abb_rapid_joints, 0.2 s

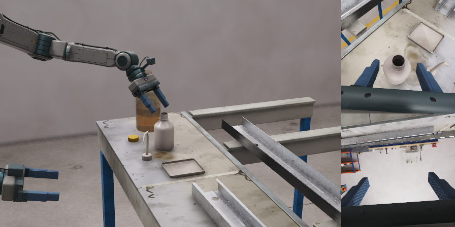R joints 10 -3 102 51 -49 -50, 667 -96 1119, 78 60 -17, -61 79 0, 110. L joints -1 64 87 77 -44 161, 592 620 1090, 69 -12 -71, -18 -98 0, 68. Torso joints 943. Camera 1484 -1106 1771, -41 84 -34, 90 44 0
T_ROB_R: MoveAbsJ [9.9,-2.8,101.6,51.1,-48.8,-50.0], vmax, fine, tool0;
T_ROB_R: g_MoveTo 110.0;
T_ROB_L: MoveAbsJ [-0.9,64.0,86.9,77.0,-44.3,161.3], vmax, fine, tool0;
T_ROB_L: g_MoveTo 67.7;
Set_torso [942.7];

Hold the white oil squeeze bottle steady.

T_ROB_R: MoveAbsJ [9.8,-2.8,101.7,51.1,-48.8,-50.1], vmax, fine, tool0;
T_ROB_L: MoveAbsJ [3.5,58.8,84.1,73.0,-47.3,159.2], vmax, fine, tool0;
